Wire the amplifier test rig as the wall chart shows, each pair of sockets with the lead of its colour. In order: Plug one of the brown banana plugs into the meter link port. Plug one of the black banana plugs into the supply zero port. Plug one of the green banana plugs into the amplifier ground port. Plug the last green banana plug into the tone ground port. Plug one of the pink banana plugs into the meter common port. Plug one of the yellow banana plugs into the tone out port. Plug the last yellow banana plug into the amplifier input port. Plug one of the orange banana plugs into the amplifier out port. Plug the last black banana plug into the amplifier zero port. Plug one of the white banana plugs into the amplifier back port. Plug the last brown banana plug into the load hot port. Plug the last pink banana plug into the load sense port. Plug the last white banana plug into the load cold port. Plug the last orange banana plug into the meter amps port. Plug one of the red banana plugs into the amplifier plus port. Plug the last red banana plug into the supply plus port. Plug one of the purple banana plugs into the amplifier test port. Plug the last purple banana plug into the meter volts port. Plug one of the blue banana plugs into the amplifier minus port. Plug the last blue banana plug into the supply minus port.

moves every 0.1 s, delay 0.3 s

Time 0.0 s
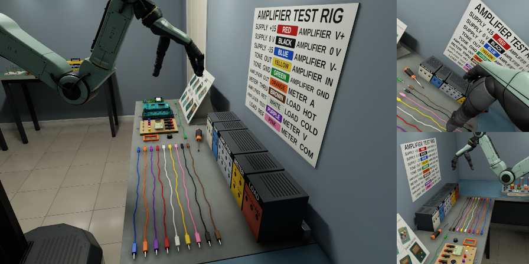C526 R482544451500600500598500522115t519487648i527625649m505626650r484626645e403556443

hold
Rm500498500
Ri497500500m500477498r500488501
Ri495500500m501448482r500451492
Ri493500499m502435455r502430465
Rm502453450r503440438
Rm502480464r504472445
Rr501494469
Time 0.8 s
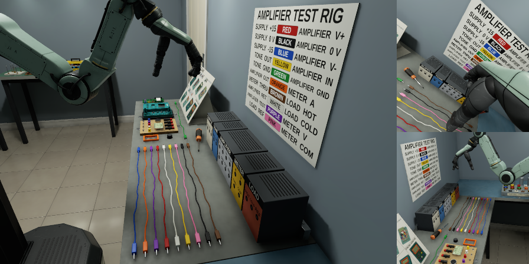C526 R482544451500600500598500522099t519487648i524624649m506586640r483592643e403556443

Rm500498492
Ri500501500m500499494
R499503508t500503501i500497500
R497507521500500501500t500507501i500494500
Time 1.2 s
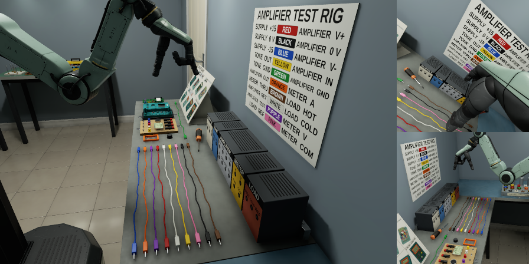C526 R482544451500600500598500522081t520487647i520621650m508553595r487548581e403556443

R494512535499501501500t500510501i500491500
R491515544499501501500t500511500i500490500
R488516548499501501500t500510500i500490500
R486516548499501501500t500510500i500489500
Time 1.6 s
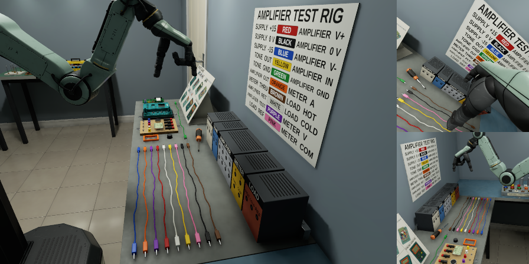C526 R481546457499600500598501521073t520492649i520616650m508552590r486548580e402557445

R483516546499501501500t500511500i500489500
R481516545t500511500i500489500
R479515545499500500500t500511500i500489500
R478515545499501500500t500510500i500489500
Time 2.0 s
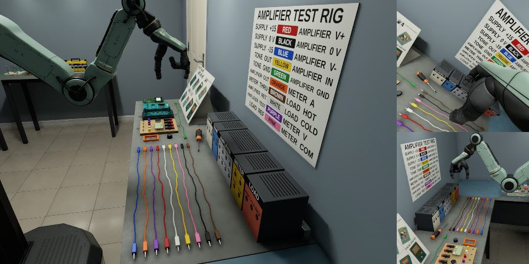C526 R475553478498600498598503520053t520505649i520602650m508552590r486548580e397562458

R476515544499501500500t500510500i500489500
R473515542499500500500t500510500i500489500
R470514540499500499500t500510500i501489500
R469514539499501499500t500510500i500494500
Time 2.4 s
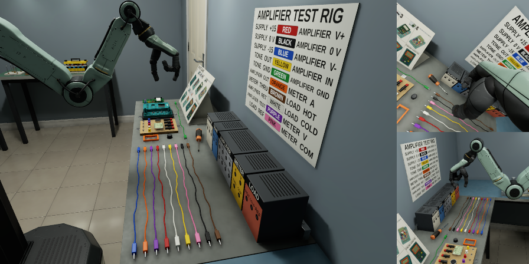C526 R467559495498600497598503519035t520517649i520590650m508552590r486548580e388568469

R467514538498501499500t500510500i501495500
R465513537498500498500t500504499i500494499r500500499
R463512535499500498500t501518495i503478493m500500497r500500497
R461512532500500498500t500501500i500499500m500501500r500501500
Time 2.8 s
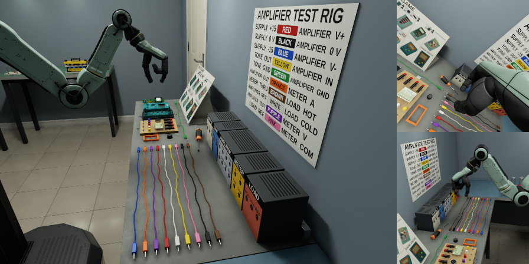C526 R453567515499600495598502517015t520530649i521578650m508552589r486548580e377573478

R459511530500500497500t499501501r500500501
R458511528499500496500t500503500i500501501m500500501r500500501
R456510526499500496500t502521493i503480492m500500496r500500496
R454509524500499496500t500499501i499504501m500500501r500500501
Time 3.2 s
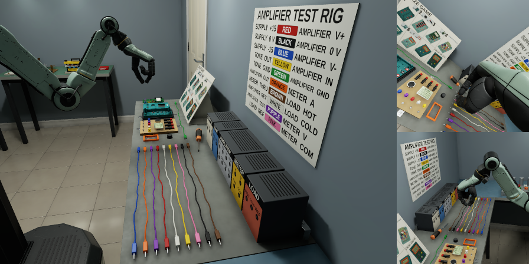C526 R438571528503600493599499517000t520542646i523563647m508552588r486548578e364578485

R452509522500499496500r500500501
R451508518501499495500i498512503m500500502
R450506515501499494500
R449505512502499494500
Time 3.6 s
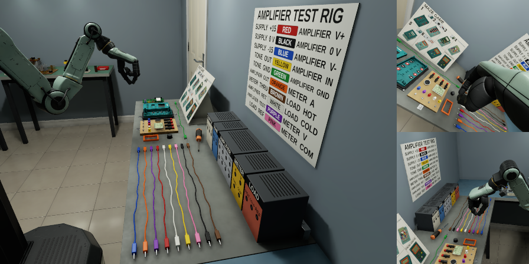C526 R416576541511599492598491517000t520545647i522566648m508553588r486548579e350583486

R448504509503498494500
R448502505503498493500
R447500501504497492500
R447499498505497492500
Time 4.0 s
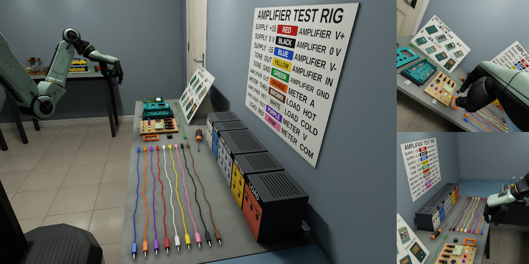C526 R394579548521598495596480518006t519538649i521574650m508553589r486548580e336588483

R449497494506497492500
R452494491507496492500
R458493490507496492500
R468494491506496494500
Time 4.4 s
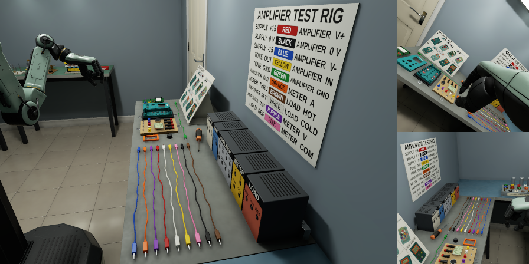C526 R371578548534594503592466520006t519538649i521574650m508553589r486548580e324591473

R479496493504497497500
R491498497501499499500
hold
hold
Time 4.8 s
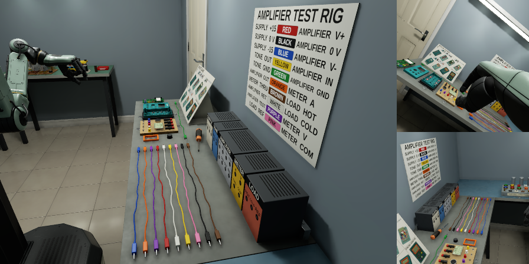C526 R356575545543589514586454522006t519538649i521574650m508553589r486548580e320594461

hold
B500500498
B502500493
B505500484
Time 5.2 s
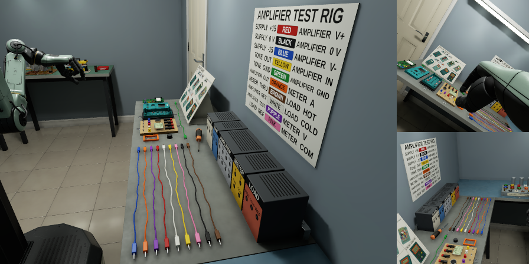C526 R354575544544588515586453522006t519538649i521574650m508553589r486549580e320594460

B508500475
R502501500 B510500467
B512500459
R501500499 B515499452
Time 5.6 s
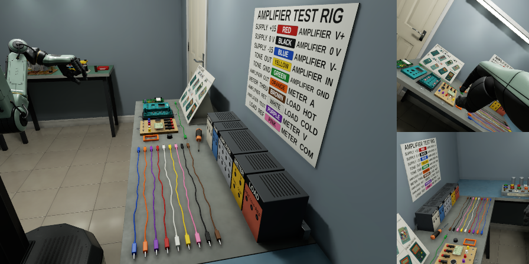C526 R358575542545588514586453519006t519538649i521574650m508553589r486548580e321594460

B517499447
B517499443
B518499439
B520499436
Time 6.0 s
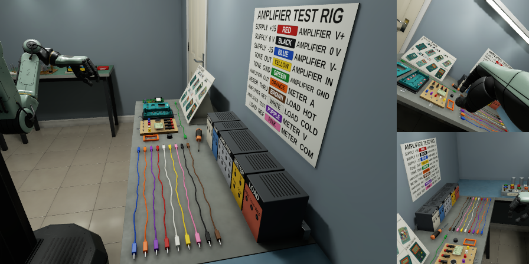C526 R377575535546588508588453507006t519538649i521574650m508553589r486549580e328594459

B520499436
B520499435
B520499436
B519499438
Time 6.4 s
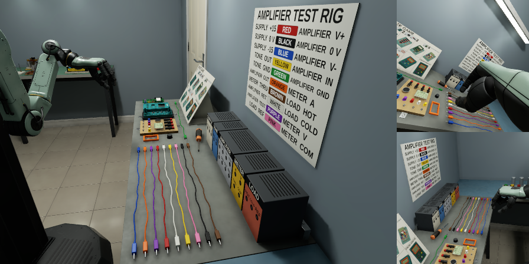C526 R401575521547588499588453491006t519538649i521574650m508553589r486549580e339594455

B517499442
B516499447
B515499452
B513499459
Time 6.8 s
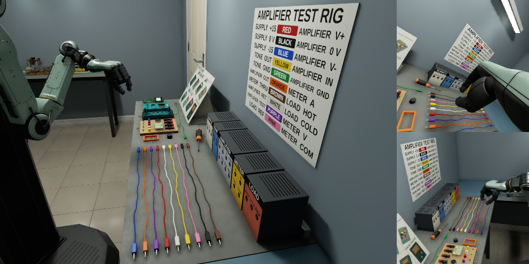C526 R423575501545589490585454474006t519538649i521574650m508553589r486549580e349594449

B511499466
B508499474
B505500483
R499499501 B502500492
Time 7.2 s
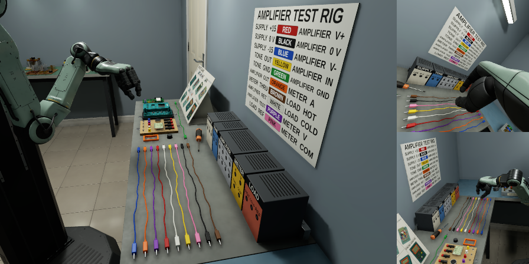C526 R435575486544589484581454463006t519538649i521574650m508553589r486549580e356594443

hold
R499500501
hold
hold
